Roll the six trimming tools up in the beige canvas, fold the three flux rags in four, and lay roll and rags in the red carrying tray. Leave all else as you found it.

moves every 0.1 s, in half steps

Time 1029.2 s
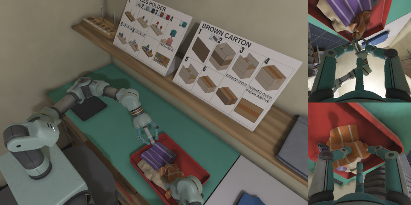C546 R541746344492594533427517434047t500468647i528516647m473516647e545684254 L512710389549570448571503571035t500526646i522487647m478487647e420680449

R497510505
R497506504
hold
hold
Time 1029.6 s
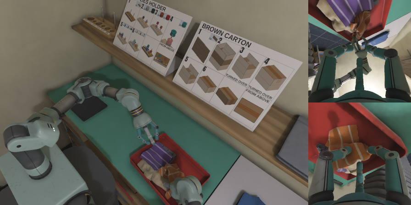C546 R541747345492594533427517434047t500468647i528516647m473516647e546684255 L512710389549570448571503571035t500526646i522487647m478487647e420680449

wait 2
Rt500506500i496497500m504498500
hold
Rt500506500i496498500m504497500
Rt500506500i495498500m504497500
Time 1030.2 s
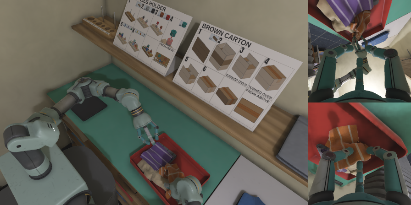C546 R541747345492594533427517434038t500474647i524513647m476514647e546684255 L512710389549570448571503571035t500526646i522487647m478487647e420680449

Rt500506500i496498500m504497500
Rt500506500i496497500m505498500
Rt500506500i496497500m505498500
Rt500506500i496497500m505498500
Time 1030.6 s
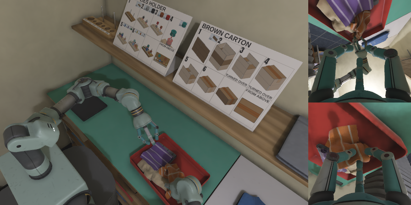C546 R541747345492594533427517434025t500482647i519511647m481511647e546684255 L512710389549570448571503571035t500526646i522487647m478487647e420680449

Rt500506500i495498500m505497500
Rt500506500i495498500m505497500
Rt500506500i495498500m505497500
Rt500506500i495497500m505497500
